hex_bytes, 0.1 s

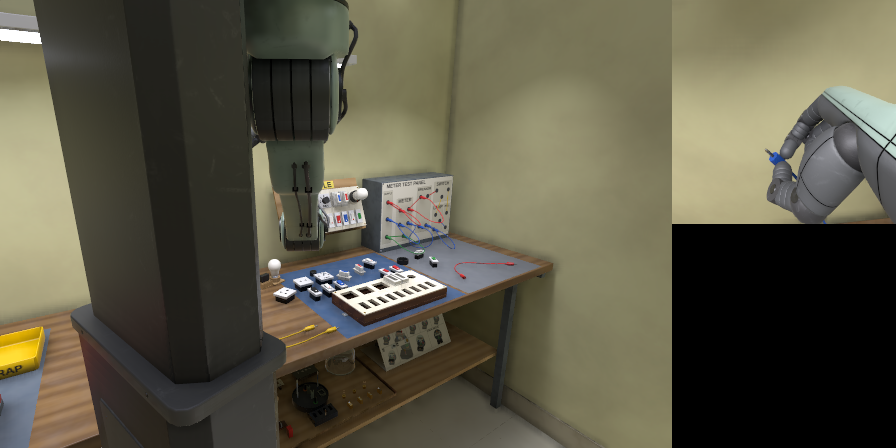R -322 68 1117, -82 56 -14, -27 -15 95, 0, tips 23 41 129, 25 66 131, 8 54 77, -14 52 69. Base. Camera 551, 0 26 96, 100 0 0

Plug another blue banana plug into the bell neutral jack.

8016BE7628097EA7DDFFB800800800800800800800800800800800800800800800
